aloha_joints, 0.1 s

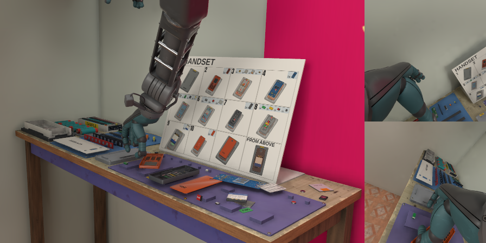R joints 20 70 -82 114 78 -19 -51, 225 -215 29, -5 3 -100, 20 98 2, 29, tips 16 16 111, 15 78 111, 6 44 74, -10 40 66. L joints 102 20 -88 133 68 -101 111, 340 -21 446, 0 0 -100, -100 0 0, 96, tips 15 12 123, 21 -106 124, 4 -106 125, -13 -107 122. Torso joints 561. Base. Camera -343 -997 296, 68 71 -18, 73 -69 2
[1.775, 0.340, -1.541, 2.330, 1.182, -1.766, 1.945, 1.00, 0.015, 0.012, 0.123, 0.021, -0.106, 0.124, 0.004, -0.106, 0.125, -0.013, -0.107, 0.122, 0.343, 1.224, -1.425, 1.981, 1.362, -0.339, -0.894, 0.31, 0.016, 0.016, 0.111, 0.015, 0.078, 0.111, 0.006, 0.044, 0.074, -0.010, 0.040, 0.066, 0.561, 0.000, 0.000, 0.000]

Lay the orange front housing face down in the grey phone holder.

[1.775, 0.341, -1.541, 2.330, 1.182, -1.766, 1.945, 1.00, 0.015, 0.012, 0.123, 0.021, -0.106, 0.124, 0.004, -0.106, 0.125, -0.013, -0.107, 0.122, 0.194, 1.241, -1.297, 2.023, 0.957, -0.272, -0.380, 0.36, 0.015, 0.013, 0.111, 0.015, 0.081, 0.112, 0.006, 0.044, 0.074, -0.010, 0.040, 0.065, 0.561, 0.000, 0.000, 0.000]
